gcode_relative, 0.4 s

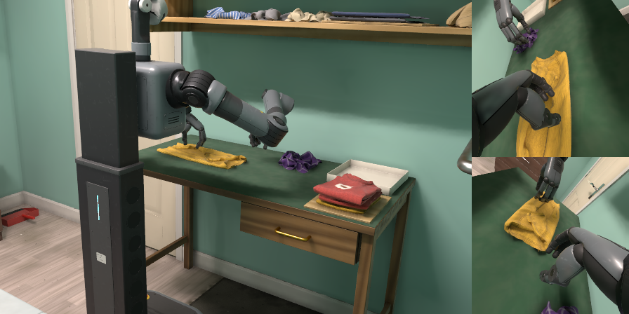R 582 -175 97, 1 0 -100, 13 99 0, 40, tips 17 19 124, 26 75 125, 6 75 125, -15 75 121. L 463 109 79, -8 16 -98, -48 86 18, 39, tips 17 -19 123, 26 -75 124, 6 -75 124, -15 -75 121. Base. Camera -1134 -1156 637, 80 52 -29, 55 -84 3

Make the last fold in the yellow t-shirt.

T1 G91 G1 X0.4 Y4.4 Z-1.1 A0.0 B0.0 C0.0 S39.8
T2 G91 G1 X-0.3 Y-7.6 Z1.1 A-0.9 B-0.3 C-1.1 S39.6
